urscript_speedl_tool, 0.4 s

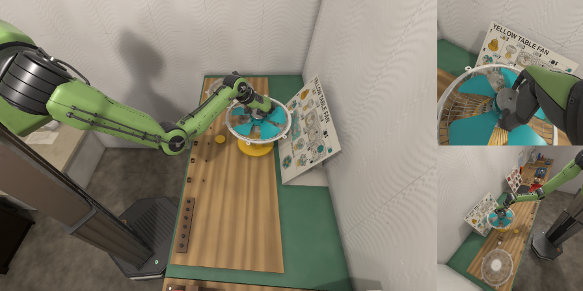R 123 677 681, -3 98 21, 100 4 -5, 34, tips 17 14 111, 15 79 111, 6 45 63, -11 43 56. Base. Camera 887, -5 79 61, 100 7 0

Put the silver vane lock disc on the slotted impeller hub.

speedl(in_tool([-0.005, 0.001, 0.014, 0.02, 0.00, -0.03]), a=5)
rq_move(206)
set_thumb([0.000, 0.000, 0.000])
set_index([0.000, 0.000, 0.000])
set_middle([0.000, 0.000, 0.000])
set_ring([0.000, 0.000, 0.000])
set_base([0.000, 0.000, 0.000])
